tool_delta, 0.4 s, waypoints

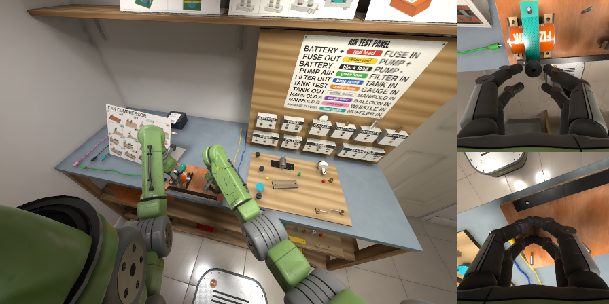R -54 705 393, -1 100 0, -87 -1 49, 0, tips 18 -4 145, 18 5 145, -18 5 145, -18 -4 145. L -260 611 398, 0 100 1, 94 0 -33, 33, tips 18 24 147, 18 -25 147, -18 -24 146, -18 24 147. Base. Camera 737, 0 74 67, 100 0 0

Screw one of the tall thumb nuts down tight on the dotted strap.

R500497513501500500500t500526485i500464475m500465476r500535476 L504511501500499422501i500500500m500501500r500500500 B500500500
